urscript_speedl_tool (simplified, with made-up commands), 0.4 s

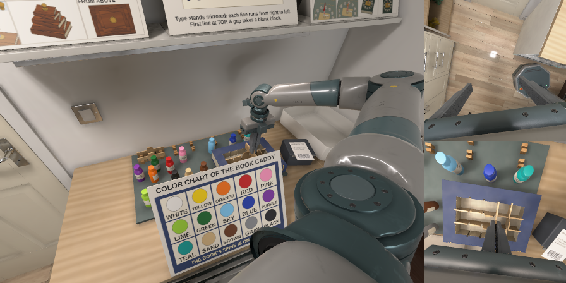R 181 590 602, 1 100 -3, 94 0 35, 3. L -656 364 -199, 0 100 0, 71 0 71, 128. Base. Head -45 42. Camera 696, 0 67 74, 100 0 0

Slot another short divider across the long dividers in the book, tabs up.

right: speedl(in_tool([-0.004, 0.000, 0.004, 0.01, 0.05, 0.03]), a=5)
right: rq_move(254)
left: speedl(in_tool([0.000, 0.000, 0.000, 0.00, 0.00, 0.00]), a=5)
left: rq_move(0)
set_base([0.000, 0.000, 0.000])
set_head([0.00, 0.00])
